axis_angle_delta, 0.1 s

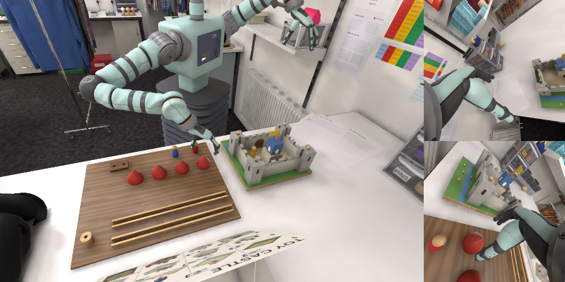R 333 -388 1045, 1 1 -100, 92 38 1, 76, tips 13 -5 104, 18 84 105, 3 84 105. L 468 -6 1354, 0 0 -100, -100 0 0, 81, tips 13 10 103, 18 -89 104, 3 -90 105. Base. Camera 666 -845 1567, -42 64 -65, 82 58 4

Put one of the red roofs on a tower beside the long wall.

right position: -0.1 0.0 -1.9; rotation: -0.54 0.27 0.80 1.4; gripper: 7.6; thumb: 0.0 0.0 0.0; index: 0.0 -0.1 0.0; middle: 0.0 0.0 0.0
left position: 0.0 0.1 0.0
base: 0.0 0.0 0.0
